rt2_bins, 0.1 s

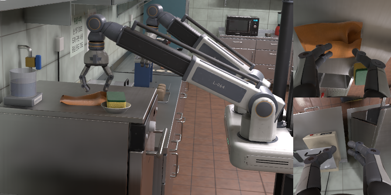R 530 -265 1253, 12 -1 -99, 8 100 0, 28, tips 0 -23 146, 12 22 147, -12 22 147. L 666 167 1225, -1 0 -100, -100 -9 1, 50, tips 0 34 145, 12 -33 146, -12 -32 146. Camera 293 1806 1632, 11 -96 -25, -99 -12 4

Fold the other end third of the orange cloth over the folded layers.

0 128 128 128 128 128 128 199 128 128 128 128 128 128 128 128 128 128 122 128 129 127 130 130 128 135 128 128 121 128 128 122 128
